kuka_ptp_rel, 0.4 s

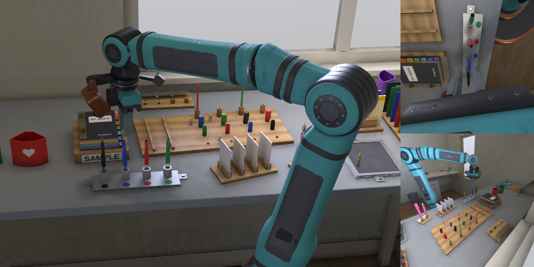R joints -67 -17 115 1 81 -57, 223 390 161, -1 1 -100, -83 -56 0, 23. Camera -1189 -23 1047, 84 13 -52, 17 -98 3

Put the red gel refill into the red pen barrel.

PTP_REL {A1 11.52, A2 1.63, A3 -3.94, A4 -0.34, A5 2.58, A6 -12.03}
